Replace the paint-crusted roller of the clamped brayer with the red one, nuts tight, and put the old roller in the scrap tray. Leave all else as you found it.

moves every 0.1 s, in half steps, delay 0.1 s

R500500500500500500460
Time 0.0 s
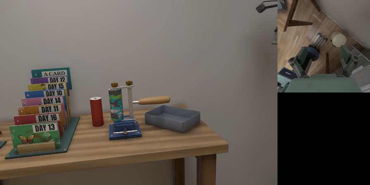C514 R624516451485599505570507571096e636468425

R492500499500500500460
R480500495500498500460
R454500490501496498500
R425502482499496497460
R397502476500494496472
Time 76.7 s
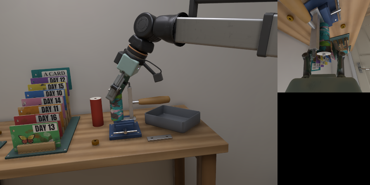C514 R479545422448584514473500404053e527500397

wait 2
R500500500500500500460
R500500500500500500460
R500500500500500500460
hold
R500500500500500500460
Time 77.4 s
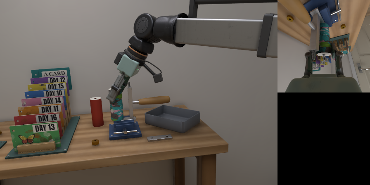C514 R479545422448584514473500404039e527500397

R500500500500500500490
R500494500500500500490
R500482500500500500490
R500460500
R500428500
R500406500
R503388499
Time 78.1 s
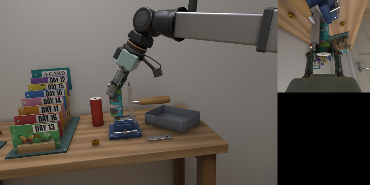C514 R479538422448584514473500404039e527493398

R503380499
R503380499
R503380499
R503380499
R509376500502498501500
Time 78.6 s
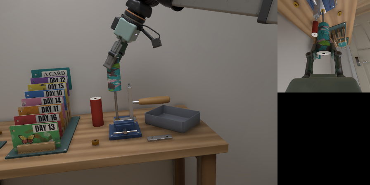C514 R479516422448584514473500404038e527474398

R522370501500494500500
R550392507501484498500
R583432515499472497500
R614464520499460497500
R632486524499454497500
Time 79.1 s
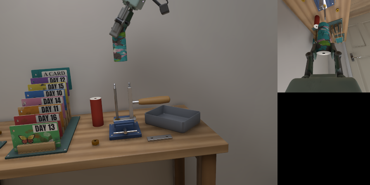C514 R490497424448585508485500401038e536457403

R638496525499452497500
R641498524498450499500
R641502524500450500500
R641508524499450502500
R624532523500458504500
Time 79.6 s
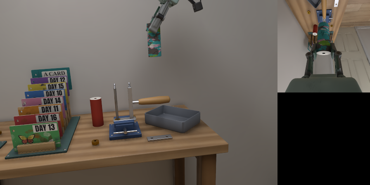C514 R517497429448585490519500402038e560457415

R593570518498468504500
R557606510499480502500
R529630504
R513638501
R504642500
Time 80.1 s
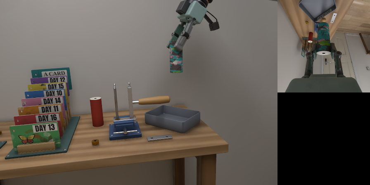C514 R529516431449584482533500406038e571475421

R502638501
R500632500
R500610500
R501584498
R501552498
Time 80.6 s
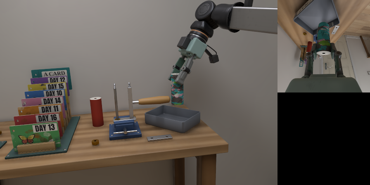C514 R529540431449584482533500406038e572496420

hold
R500510500
hold
hold
hold
R500508500
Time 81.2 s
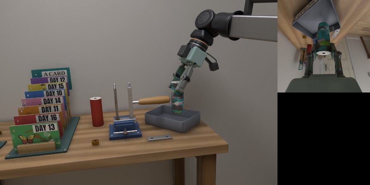C514 R529544431449584482533500406038e572499420

R500518500
R500536500
R500550500
R500552500
R500546500
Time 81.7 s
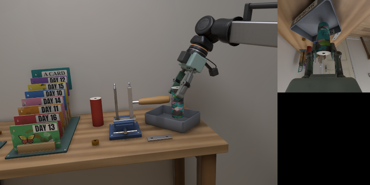C514 R529550431449584482533500406038e572505420

R501536498
R500524500
R500514500
hold
hold
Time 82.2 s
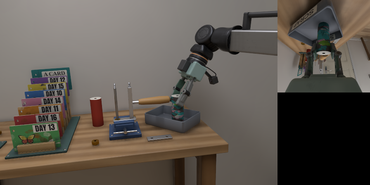C514 R529555431449584482533500406038e572509420

R500504500500500500524
hold
hold
hold
hold
hold
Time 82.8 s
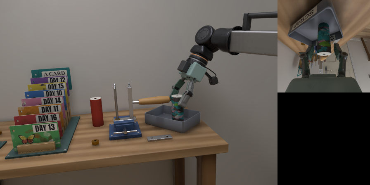C514 R529556431449584482533500406062e572509420

R500498500
R500488500
R500474500
R498446499
R491422500500502500500
R467406505500506500500
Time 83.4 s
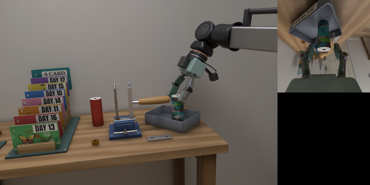C514 R529549431449584482533500405062e571504420

R437404509500512500500
R408410516500516500500
R391422519501518498500
R379436520500518500500
R373452520500518500500
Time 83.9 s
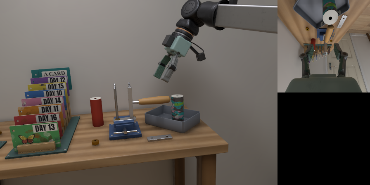C514 R513532434448585488523500403062e557489421

R366468521500520500500
R363486522500520500500
R361502521500520500500
R365518523500518500500
R368534522501518503500
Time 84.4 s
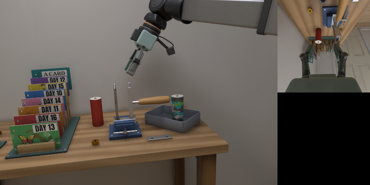C514 R486529438447585494510500401062e532486423

R373548520501518503500
R387558517501518503500
R401562515499516502500
R426556513499514502500
R448542508
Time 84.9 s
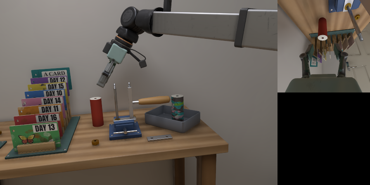C514 R464540441446584500499500400062e513495424

R472526503502506501500
hold
hold
R500500500500500500500
hold
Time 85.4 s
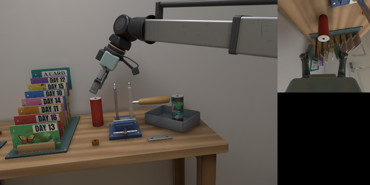C514 R461543442446584502497500400062e510498423

R500500500
R499502502
R497508501
R493518501
R489536500
R487552499
R489560500
